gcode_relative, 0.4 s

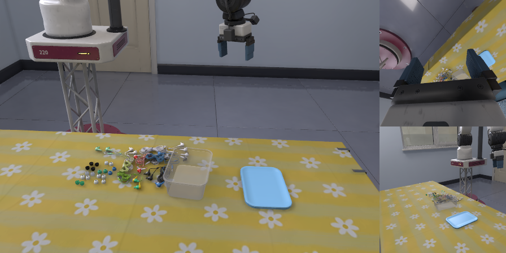R 269 681 267, -2 12 -99, 60 79 9, 94. Camera 1315 558 558, -87 -3 -49, -4 100 2

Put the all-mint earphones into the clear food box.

G91 G1 X25.0 Y-29.0 Z-15.0 A4.8 B-0.3 C-11.9 S60.0
